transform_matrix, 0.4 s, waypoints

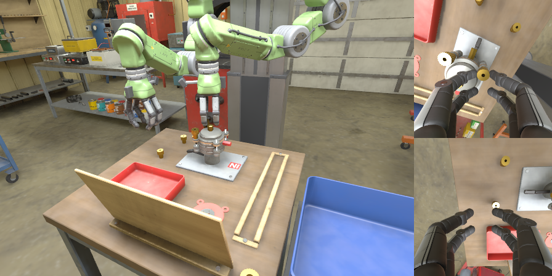R 452 -216 947, 0 0 -100, 0 100 0, 32, tips 18 -24 146, 18 24 147, -18 24 146, -18 -24 146. L 370 -14 956, 0 0 -100, -92 -38 0, 19, tips 19 18 147, 18 -18 147, -18 -16 146, -18 17 146. Base. Camera 975 296 1251, -78 -42 -47, -45 89 -5
right matrix: -1.000 -0.004 0.001 0.452 -0.004 1.000 0.000 -0.216 -0.001 0.000 -1.000 0.947; gripper: 0.032; thumb: 0.018 -0.024 0.146; index: 0.018 0.024 0.147; middle: -0.018 0.024 0.146; ring: -0.018 -0.024 0.146
left matrix: 0.380 -0.925 -0.003 0.370 -0.925 -0.380 0.001 -0.014 -0.002 0.002 -1.000 0.956; gripper: 0.019; thumb: 0.019 0.018 0.147; index: 0.018 -0.018 0.147; middle: -0.018 -0.016 0.146; ring: -0.018 0.017 0.146
base: 0.000 0.000 0.000

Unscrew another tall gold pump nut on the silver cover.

right matrix: -1.000 -0.004 0.001 0.452 -0.004 1.000 0.000 -0.216 -0.001 0.000 -1.000 0.946; index: 0.018 0.025 0.146
left matrix: 0.824 -0.566 0.000 0.362 -0.566 -0.824 0.001 -0.021 -0.001 -0.001 -1.000 0.956; gripper: 0.002; thumb: 0.019 0.000 0.139; index: 0.018 0.008 0.135; middle: -0.018 0.006 0.136; ring: -0.018 -0.006 0.136
